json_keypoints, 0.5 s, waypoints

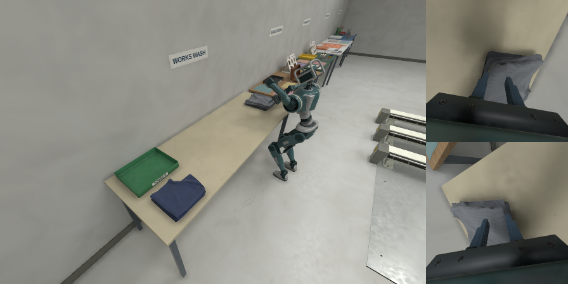R 424 -209 94, 61 9 -78, -78 -11 -62, 36. L 393 1 96, 62 10 -78, 77 12 62, 36. Base. Camera -605 1874 1110, 58 -52 -62, -68 -73 -2
{"right": {"points": [350.3, -220.3, 188.3, 445.5, -206.0, 111.5, 402.4, -212.2, 77.0]}, "left": {"points": [319.2, -11.2, 190.1, 414.7, 4.4, 113.9, 371.7, -2.3, 79.0]}, "base": [0.0, 0.0, 0.000]}

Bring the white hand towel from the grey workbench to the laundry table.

{"right": {"points": [372.6, -227.9, 286.9, 448.1, -216.8, 189.4, 392.8, -225.4, 164.7]}, "left": {"points": [336.1, 3.1, 288.7, 412.7, 15.6, 192.2, 357.5, 7.3, 166.8]}}
